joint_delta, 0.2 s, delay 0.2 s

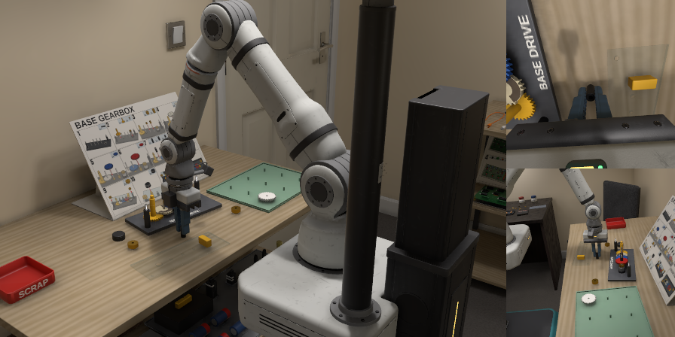R joints 3 40 116 0 24 96, 529 -28 787, -1 0 -100, -99 15 1, 13. Torso joints 480. Base. Camera -466 941 1511, 57 -73 -37, -79 -61 0

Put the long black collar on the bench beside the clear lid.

R500501500499499500511 B500500500
